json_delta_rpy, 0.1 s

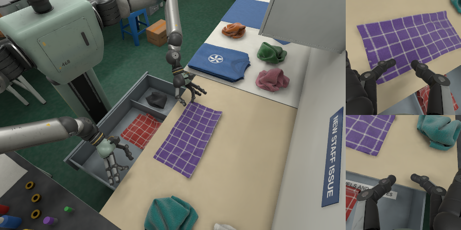R 512 -149 845, 70 14 -70, 44 -86 26, 29, tips 0 -24 145, 23 103 129, 0 23 147, -23 102 130. L 520 268 859, 64 -32 -70, -29 -94 16, 30, tips 0 25 145, 23 -102 129, 0 -23 147, -23 -99 132. Base. Camera 877 -234 1592, -40 43 -81, 77 64 -4

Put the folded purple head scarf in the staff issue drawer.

{"right": {"position": {"x": 1.1, "y": 0.9, "z": 2.0}, "rotation": {"roll": 1.0, "pitch": 0.8, "yaw": -1.2}}, "left": {"position": {"x": 1.6, "y": -1.0, "z": 1.5}, "rotation": {"roll": 0.0, "pitch": 0.3, "yaw": 0.2}}}
